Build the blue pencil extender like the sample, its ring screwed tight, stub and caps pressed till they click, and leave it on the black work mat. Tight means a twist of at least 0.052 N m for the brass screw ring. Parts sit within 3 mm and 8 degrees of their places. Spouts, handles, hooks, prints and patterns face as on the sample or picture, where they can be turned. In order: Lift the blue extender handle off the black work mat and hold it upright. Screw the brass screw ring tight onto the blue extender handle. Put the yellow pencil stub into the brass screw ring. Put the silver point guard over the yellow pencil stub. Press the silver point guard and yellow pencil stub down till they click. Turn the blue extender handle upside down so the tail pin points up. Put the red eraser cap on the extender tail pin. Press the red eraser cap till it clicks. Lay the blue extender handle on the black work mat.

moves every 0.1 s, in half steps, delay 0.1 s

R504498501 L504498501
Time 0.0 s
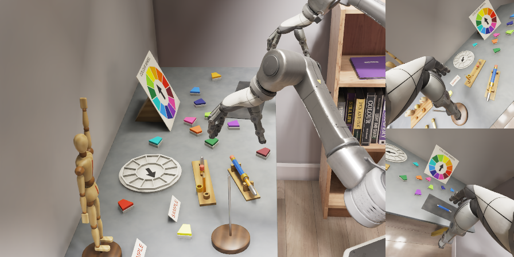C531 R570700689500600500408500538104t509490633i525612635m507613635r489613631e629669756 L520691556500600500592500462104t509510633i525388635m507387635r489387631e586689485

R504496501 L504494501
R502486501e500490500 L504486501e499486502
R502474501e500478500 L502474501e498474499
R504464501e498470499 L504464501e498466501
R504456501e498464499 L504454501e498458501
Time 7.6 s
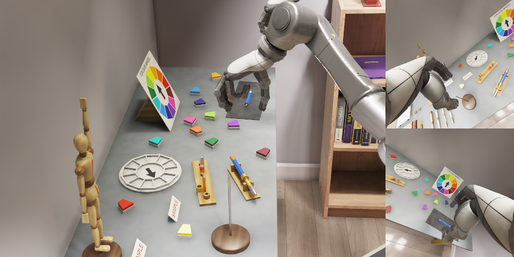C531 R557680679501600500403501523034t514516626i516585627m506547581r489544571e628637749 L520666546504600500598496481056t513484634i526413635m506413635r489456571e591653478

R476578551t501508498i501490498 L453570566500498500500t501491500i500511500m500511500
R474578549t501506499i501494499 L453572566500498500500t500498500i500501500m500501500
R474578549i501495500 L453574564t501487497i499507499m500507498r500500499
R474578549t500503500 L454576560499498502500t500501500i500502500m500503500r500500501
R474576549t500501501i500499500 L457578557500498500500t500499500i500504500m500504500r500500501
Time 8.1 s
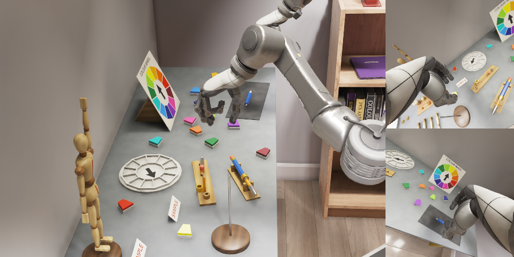C531 R550702693501600500403501523018t516526622i518574624m506546581r489544571e634648752 L506686563505600499598495482030t515471633i525425635m506425634r489456571e578667493

R475576547499502502500t500501499i501493498m501501499r500500499 L460582555500498500500t500497500i500502500m500502500r500500501
R475578547t500501500i500499500r500499500 L463586552t502478494i499510497m500510496r500500497
R475580545t500503499i500499499r500499500 L465590546499498502500t500501501i500500501m500500501r500500499
R475580545t500502500i499502501r500500501 L469594539500496500500t499502501i500499501m500499501
R476580543 L476600533t498511503i501495501m500495502r500500502
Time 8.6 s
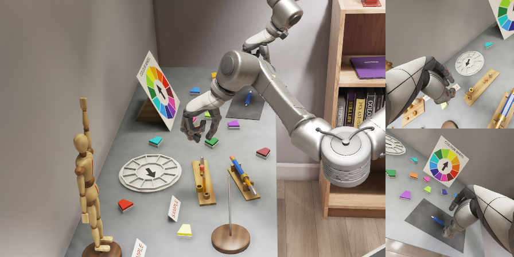C531 R542724706501600500403501524015t516528622i518571623m507547580r489543571e636658752 L496709577506600499598493484019t516465632i525430635m506430634r489456570e573679508

R480570536 L485590523r500500501
R488548520 L493562509e503526519
R496524507 L498532499500498500500
L503512497
hold
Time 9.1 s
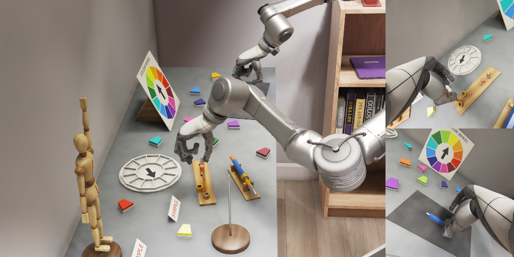C531 R538738713501600500403500524015t516529622i518572624m507547580r489543572e635663751 L492726581507600498599492486029t515472634i526427635m506427635r489456571e574686512

hold
hold
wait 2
R503496497
R503494497 L503496497
hold
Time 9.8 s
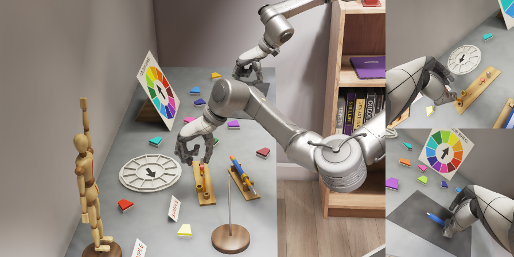C531 R538737713500600500403500524015t516529622i518572624m507547580r489543572e635663751 L492726581507600499599493486029t515472634i526427635m506427635r489456571e574686512

hold
hold
R500520494 L504506499
R499542489 L505516497
R499554489 L502536499
R500558492 L502554499
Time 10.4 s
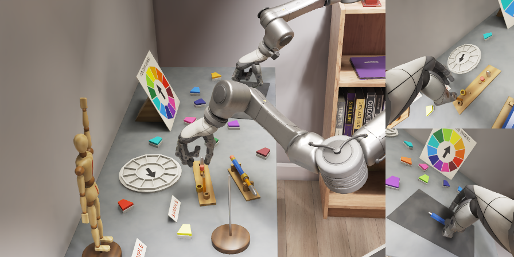C531 R538743711500600500403500524015t516529622i518572624m507547580r489543572e634668749 L493728580507600499599493486029t515472634i526427635m506427635r489456571e575688512

R502552494 L502568499
R503540497 L502570499
R502526499 L502560501
R502514499 L502548499
R502508499 L502532499
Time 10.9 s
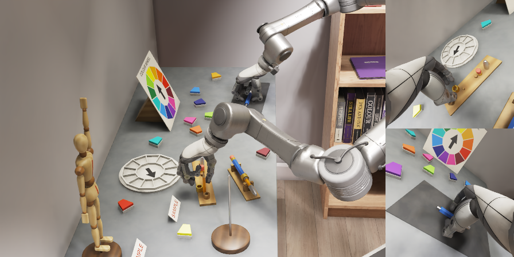C531 R537754711500600500403500524014t516529622i518571623m507547580r489543572e633673747 L493746580508600499599492486029t515472634i526427635m506427635r489456571e578695515

Ri500502501 L502520499
L500508500
hold
Rt500500501
Ri499502502
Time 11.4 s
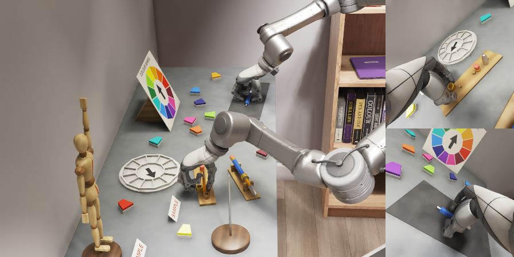C531 R538754711500600500403500524014t516529622i518571623m507547580r489543572e633673747 L493749580507600499599493486029t515472634i526427635m506427635r489456571e579697515

Ri499503502
hold
Ri499503502
R502504499t500500501i499503503
R502502499t500501501i499501502 Lt500498500m500501500
Rt501505500i500497501 Lt501495500i500504500m500505500
Ri501496501 Lt501495500
Rt501506500i501495500 Lt501496500m500505500
Rt501505500i501495500 L502498499t501496500i500504500m500505500
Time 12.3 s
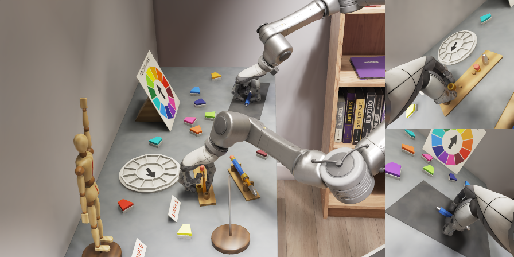C531 R537754711499600500403499524008t517534622i518569624m507547580r489543572e633673747 L493750580507600499599493486020t516467634i526430635m506432635r489456571e579697515

Rt501505500 Lm500505500
Rt501505500i500495500 Lt501497500i500504500m500505500
Rt501505500 Lt500501500i500504500m500502500
Rt500501500i500499500 Li500504500m500499500
Rt500503498i501496498m500500499r500500498 Lt500497499i499500500m500502499
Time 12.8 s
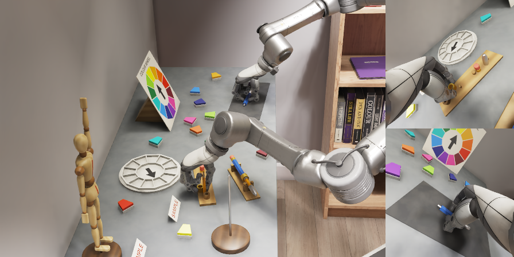C531 R537754711499600500403499524002t518539623i518568624m507547580r489543572e633673747 L493749580507600499599493486015t516466634i526435635m506436636r489456571e579697515

Rt500506497i501492497m500500496r500500497 Lt501491498i499501499m500504498r500500498
Rt500507497r500500497 Lt501489497m500505498r500500497
Rt500506498m500500497r500500497 Lt501491498i500503499r500500497
R505500497t500506498i501493498m500500497r500500497 L502496499t500493498r500500497
R505496497t500506498m500500497r500500497 L502492499t500493498i499504499r500500497
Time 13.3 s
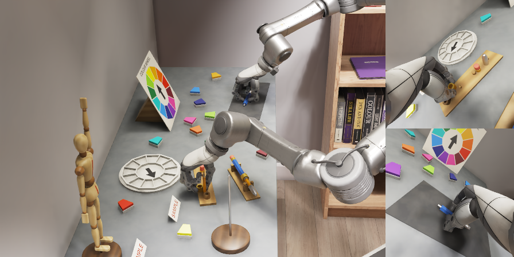C531 R537754711500600500403500524001t518540622i518567623m507548575r489543567e633673747 L493749580507600499599493486012t516464634i526434635m507437635r489456568e579697515

R504488499t500503499i501495499m500500497r500500497 L502484501t500493498r500500497
R504480499t500503499m500500497r500501497 L502474501t500492498r500500497
R502472499 L502460499t500492498r500499497e489478495
R502470499 L502446499t500492498r500499497
R502468499t500504499m500500501r500501500 L502434499t500492498
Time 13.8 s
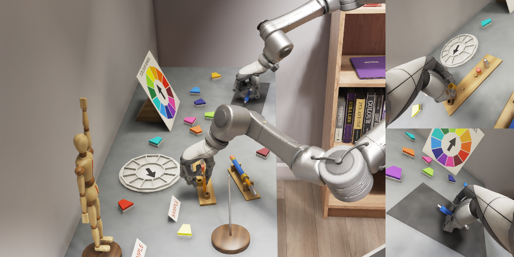C531 R538749710500600500403500524001t518540622i519566624m507548571r489544563e633670748 L493741580507600499599493486012t516463634i525434635m507437635r489456563e577693513

R502472501 L501428498t500492498r500499498
R500482500 L502434501t500492498
R501492498 L502446501t500493498r500499499
L501468498t500493498r500499499
Lt500492498
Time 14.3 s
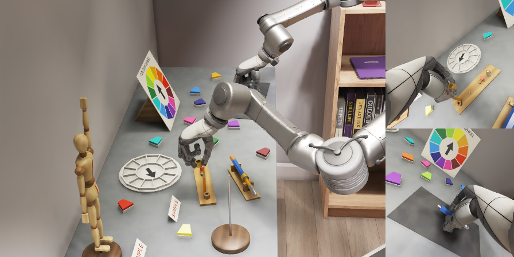C531 R538745711500600500403500524001t518539622i519566624m507548572r489545563e633668749 L493727580507600499599493486012t516463634i525434635m507437635r489454560e574687512

R502498499 Lt500492498
Lt500493498
Lt500493498
Lt500493498
Lt500492498
Lt500493498
R502494499489502503500 Lt499493498
R502488499467504506500 Lt499493498
R504482493444508507500 Lt499493498
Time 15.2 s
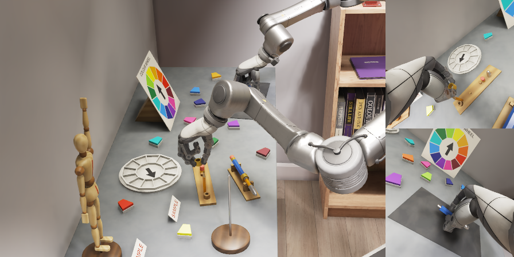C531 R538745710499600494403500525001t518539622i519566624m507548572r489545563e636668750 L493727580507600499599493486012t516463634i525434635m507437635r489454560e574687512

R503476482425514510500 L504496501t499493498
R498474468412522509500e551564502 Lt499493498
R494474453410528502500e543586487 Lt499493498
R494476440410532494500e530592475 Lt499493498
R493478428411534486500e518590465 Lt499493498
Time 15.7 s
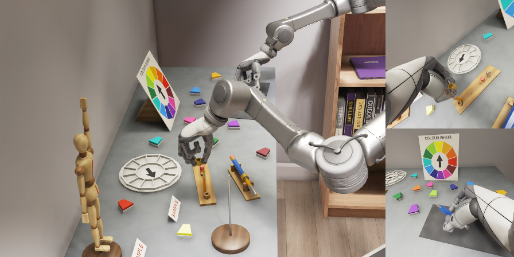C531 R536738699488572431409519536001t518539622i519566624m507548572r489545563e648683750 L493726581507600499599493486012t516463634i525434635m507437635r489454560e574687512

R493482419413534478500e509582461 Lt499493498
R495484414415532470500e499574458 Lt499493498
R495486412418530465500e493562459 L506486502501502502500t499493498
R495488412420526457500 L510462509501504502500t499493498
R495486412422524452500 L520442526501506502500t499493498
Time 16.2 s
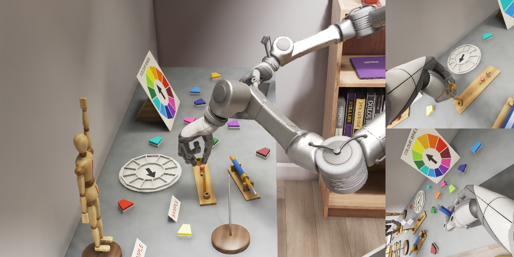C531 R534731676472510404432568527001t518539622i519566624m507548572r489545563e648700741 L493725581506600499599494485012t516463634i525434635m507437635r489454560e574686511

R496488416427520449500 L534434549499506502500t499493498
R496490422430518446500 L545436564499506502500t499493498e478480527
R499492427431516442500 L550444574502506501500t499492497i500505498e476484535
R500492432432512438500 L555454579502506501500t499491497m500505498e478492544
R501492436434508436500 L558462582502506501500t499490497e478496550
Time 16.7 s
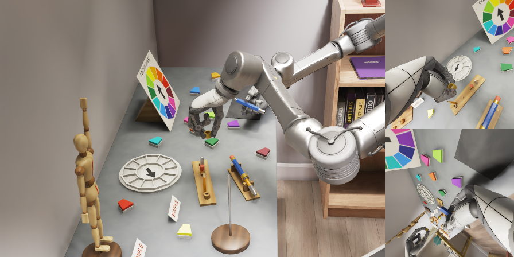C531 R531727656449469420477595478001t518539622i519566624m507548572r489545563e643708732 L503709596504600500598496479012t516463634i526435635m507437635r489454560e569682518

R499490444436508433500 L558466584502506501500t499490497
R501492451438506431500 L558472582500506500500t499490497
R501492459440502432500 L558474584499506502500t499491497
R503494466440502430500 L560480585501506502500t499491497
R503496474443500428500 L559486587502506501500t499491497
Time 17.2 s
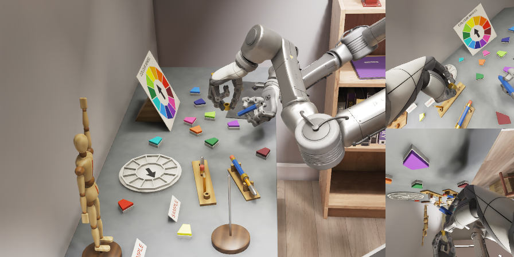C531 R530725643423470443529563428001t518539622i519566624m507548572r489545563e639711726 L518701619503600500597498474011t516463634i526435635m507437635r489454560e564682534

R503496480443498426500e480496490 L559494587502508501500t499491497
R501496488451498437500e483492493 L549502570501510502500t499491498
R502496494465498455500e489496495 L532510542501508502500t499491498
R503498497482500474500 L514510516502504501500t499491497
R501498496492500490500 Lt498494499i499502500m500504499
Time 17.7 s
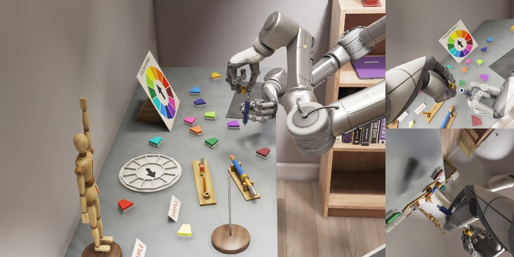C531 R530726640413494450549505413001t518539622i519566624m507548572r489545563e636710725 L530702637501600501595499468011t516463634i526435635m507437635r489454560e563684546

Lt498494499
Lt498494498i499503499
R502498499502500501500 Lt499493498
Lt499493498
Lt499493498
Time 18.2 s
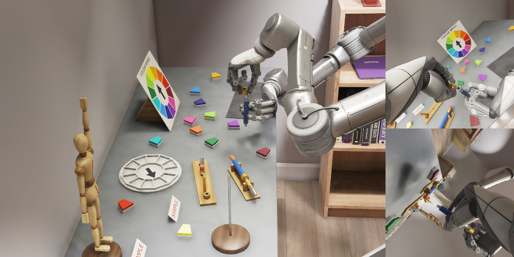C531 R530726640413495450549503413001t518539622i519566624m507548572r489545563e636710725 L530702637501600501595499467012t516464634i526435635m507437636r489454560e564684546

Lt499493498
Lt499493498
L506498500498500508500t499491497i499504499m500505498
L512500503493500519500t499491497
L517502507488500528500t499491497
L518502509488500530500t499491498
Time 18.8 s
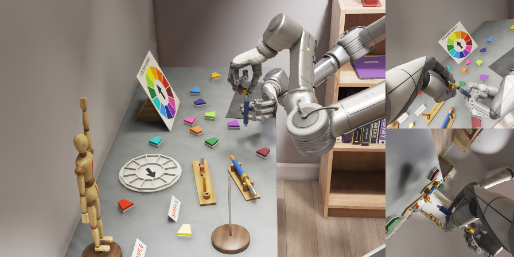C531 R530726640413495450549503413001t518539622i519566624m507548572r489545563e636710725 L530703637492600498594507467011t516463634i526434635m507437636r489454560e563684547

L518502509488500530500t499490497i499505499m499506497
L517504507488500530500t499488496i499506498e497492520
L517504507488500530500t499487496m500507497e495488519
R502498499 L517504507488500530500t499488496e498494524
L513506506489500524500t499488496
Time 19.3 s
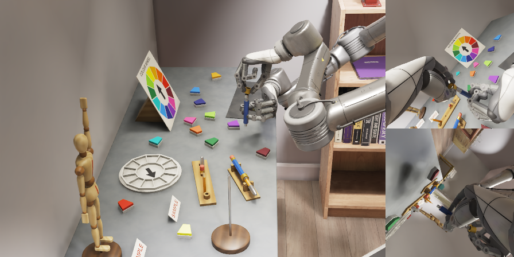C531 R530726640413495450549503413001t518539622i519566624m507548572r489545563e636710725 L533703640465593486589529465011t516463634i526435635m507438635r489454560e563683552

L504506501t499490497i499504499m499506497
L499504498t499490497
L499502496t499490497
L499500496t499490497
L499500498t499490497m500505498
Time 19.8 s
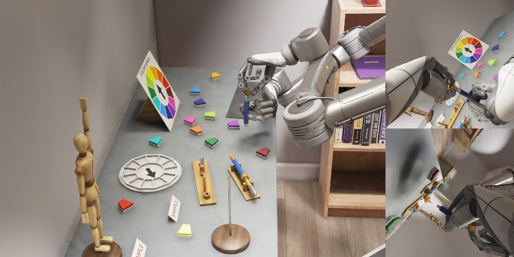C531 R530726640413495450549503413001t518539622i519566624m507548572r489545563e636710725 L534705640458589483587534464011t516463634i526435635m506438635r489454560e563683553

L497498497502500492500t498490497
L493496496506498479500t498490497i499505498
L491498493509498467500t498490497
L491498493512500464500t498490497
L491498495511500466500t498489497e500498485
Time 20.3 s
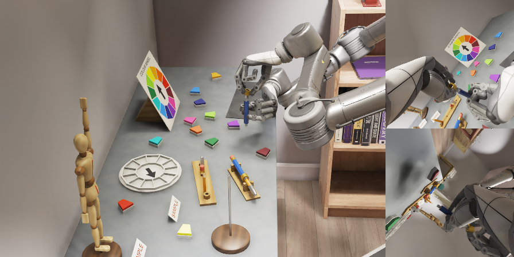C531 R530726640413495450549503413001t518539622i519566624m507548572r489545563e636710725 L532705640474596487592520466011t516463634i526435635m506438635r489454560e563684551

L489500495511500466500t498492498i499504499m500504498
L495500496509500474500t498492498m500505498
L501502496506500487500t498490497
L504502499t498489496i499505498m500506497
Lt498489496
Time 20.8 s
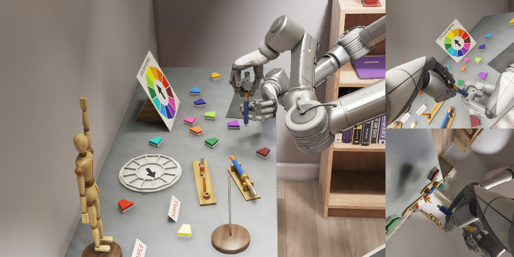C531 R530726640413495450549503413001t518539622i519566624m507548572r489545563e636709725 L531706639496600495594502467011t516463634i526435635m506438635r489454560e564684549

Lt498489497i499505499
Lt498489497
Lt498489497
Lt498489497
Lt498489497
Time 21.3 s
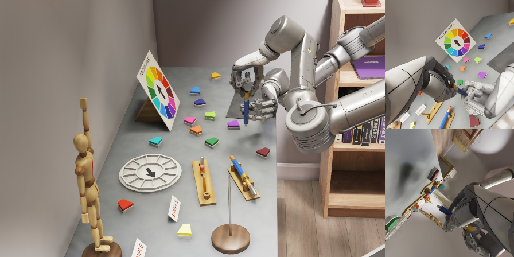C531 R530726640413495450549503413001t518539622i519566624m507548572r489545563e636709725 L531706639496600495594502467011t516463634i526435635m506438635r489454560e564685549

L502502499t498489497m500505498
L502506499t498489496
L501510496t498489496
L501512496t498489496
L502510499t498490497i499505498
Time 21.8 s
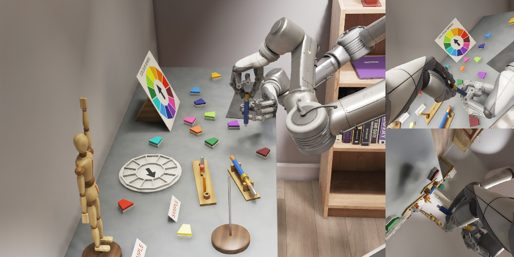C531 R530726640413495450549503413001t518539622i519566624m507548572r489545563e636709725 L531708639496600495594502467011t516463634i526435635m506438635r489454560e564686549

Lt497492498i499504499m500505498
L502498499t497493498m500504498
Lt497492498
Lt497492498
Lt497492497
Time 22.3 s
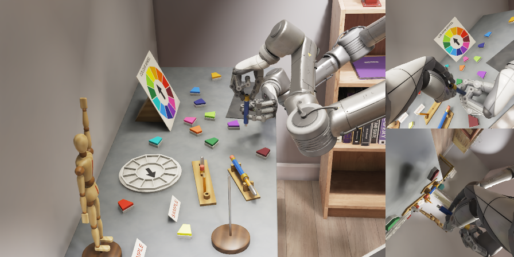C531 R530726640413495450549503413001t518539622i519566624m507548572r489545563e636709725 L532709639496600495594502467011t516464634i526435635m506438635r489454560e564686549

Lt497492497
L501498498498522499500t497492497
L501500498497564497500t497492498
L501500498495596496500t497491497
Rt500504499i501495498r500500501 L501498496495606496500t497490497i499505498m500505498
L501498496497608497500t497488497
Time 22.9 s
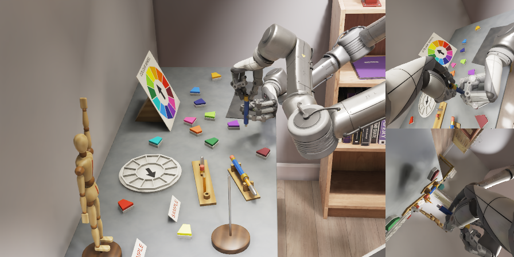C531 R530726640413495450549503413001t518540622i519566624m507548572r489545564e636710725 L531710639494600493559498419011t516464634i526435635m506438635r489454560e563680537

L501498498497606495500t497488496m500506497
L500498500497606495500t497488496i499505498
L502498501497606495500t497488496
L502498501497606495500t497488497
L504498501495608495500t497488497
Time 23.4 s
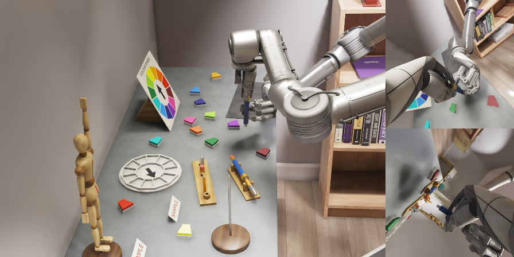C531 R530726640413495451549503413001t518540622i519566624m507548572r489545564e636710725 L531710640492600497467494406011t516463634i526435635m506438635r489454560e558666539

L504496501497586497500t497488496
L504496501499542498500t497488496
Lt497488496
Lt497490497i499504499m500505498
Lt497490497
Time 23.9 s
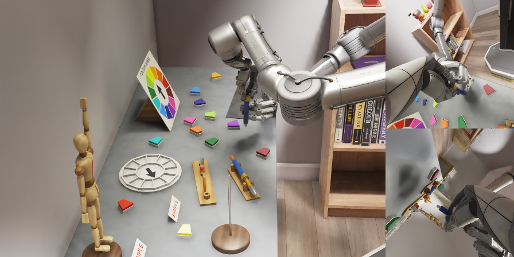C531 R530726640413495450549503413001t518539622i519566624m507548572r489545564e636709725 L531709640493600498433494426011t516463634i526435635m506438635r489454560e557663548

L502500499t496490497
Lt496490497i499505499m500505498
Lt496490497
Rt500503499i500496498 Lt496490497
Rt500501500i500499500 Lt496490497
Rt500499500i500501500 L502498499t496490497
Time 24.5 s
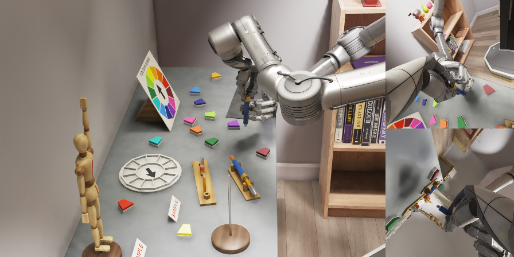C531 R530726640413495450549503413001t518539623i519566624m507548572r489545564e636710725 L531710640493600498433494426011t516463634i526435635m507438635r489454560e557663548

Lt496490497
Rt500499500i500501500 Lt496490497
Rt500499500i500501500 Lt496490497
Rt500497500i500503500 Lt496490497
Rt499493500i499505500m500500502r500499502 Lt496490497
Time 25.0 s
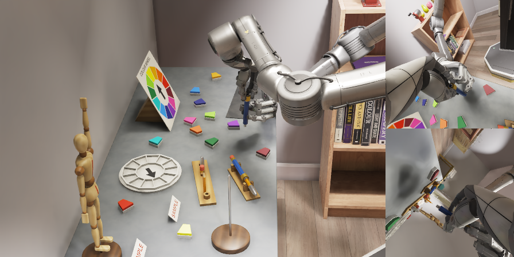C531 R530726640413495450549503413005t517537623i519568624m507548572r489545564e636709725 L531710640493600498433494426011t516463634i526435635m507438635r489454560e557663548

Ri499503500m500499505r500499504 Lt496490497
Ri499501500m500500506r500499505 Lt496490497
R504498501m499500505r500499504 Lt496490497
R517500507t500496500i500502500 Lt496490497
R533500515m500500502r500500502 Lt496490497
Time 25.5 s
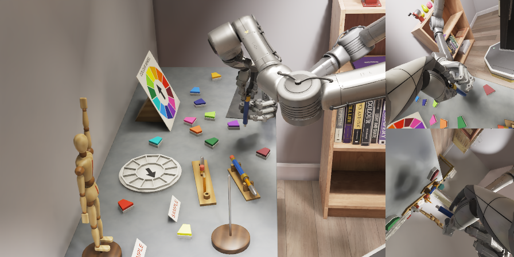C531 R531726640413495450549503413013t516530623i518572624m507547579r489543570e637709726 L531710640493600498433494426011t516463634i526435635m507438635r489454560e557663548

R546500523r500500501 Lt496490497
R551500526m500500501 Lt496490497
R549502526 Lt496490497
R542500522 Lt496490497
R526498511 Lt496490497
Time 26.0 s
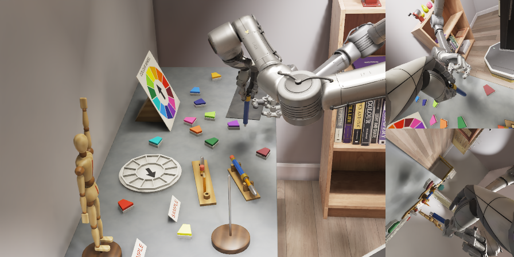C531 R543727647413496451549503413016t516528623i518573624m507547580r489543571e649709733 L531710640493600498433494426011t516463634i526435635m507438635r489454560e557663548

Lt496490497
Lt496490497
Lt496490497
Lt496490497
Rt499498502i499504503m500500503r500500501 Lt496490497
Rt497489509i500516511m499503520r500499512 Lt496490497
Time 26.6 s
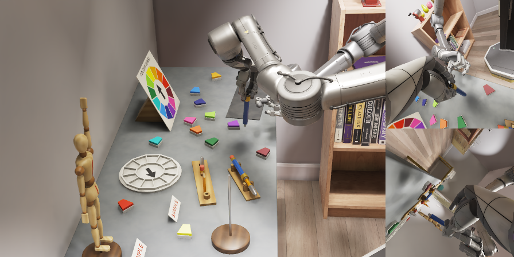C531 R544727648413495450549503413017t516528623i518574624m507547580r489543571e650709733 L531710640493600498433494426011t516463634i526435635m507438635r489454560e557663548

Rt495475512i503528512m498524544r499505536 Lt496490497
Rt494468507i505527506m499549548r498542556 Lt496490497
Rt496476501i503519500m499552531r501562545 Lt496490497
Ri505511499m502536511r500554520 Lt496490497
Rt499494499m502522501 Lt496490497
